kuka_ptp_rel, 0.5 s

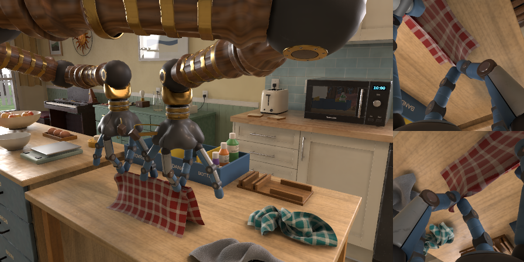R joints 70 88 -108 137 74 -80 59, 457 -288 130, 0 0 -100, 98 17 0, 0, tips 0 -9 179, 116 0 177, 0 9 178, -116 0 177. L joints 20 74 -97 123 73 -93 113, 448 -66 130, 0 0 -100, -99 -17 0, 0, tips 0 9 179, 116 0 177, 0 -8 180, -116 0 177. Torso joints 414. Base. Camera -69 -758 437, 77 60 -23, 62 -79 0

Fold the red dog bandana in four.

R: PTP_REL {A1 -0.01, A2 1.80, A3 2.23, A4 4.73, A5 2.12, A6 -1.16, A7 4.11}
L: PTP_REL {A1 1.22, A2 1.45, A3 1.44, A4 5.02, A5 2.30, A6 -1.66, A7 3.37}
